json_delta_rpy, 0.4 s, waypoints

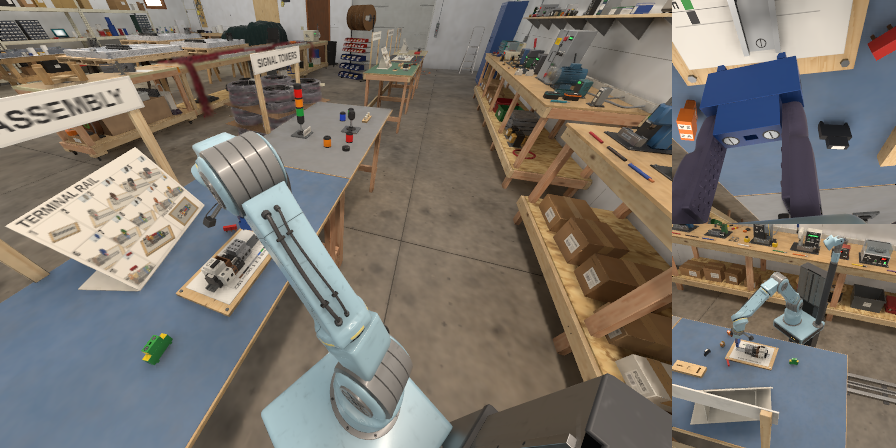R 638 25 983, 12 -15 -98, 79 62 0, 35. Base. Camera 5 133 1465, 58 -46 -67, -62 -78 0

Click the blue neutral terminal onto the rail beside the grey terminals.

{"arm": {"position": {"x": -16.2, "y": 25.3, "z": -35.0}, "rotation": {"roll": -0.4, "pitch": -0.1, "yaw": -6.8}, "grip": 0.00}}
